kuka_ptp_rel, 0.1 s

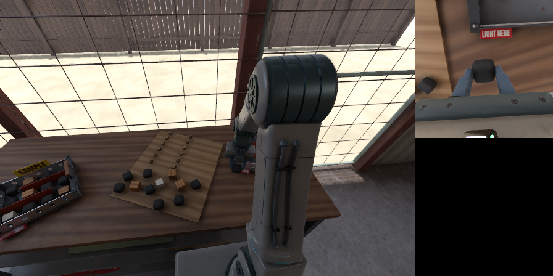R joints -1 18 -10 125 5 38 5, 450 -52 969, 0 0 -100, -30 -95 0, 40. Torso joints 547. Base. Camera 6 139 1565, 73 -10 -68, -13 -99 0

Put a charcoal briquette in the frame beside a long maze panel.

PTP_REL {A1 0.97, A2 2.42, A3 -2.09, A4 -3.69, A5 1.06, A6 1.29, A7 -2.55}
GRIP(36.1)
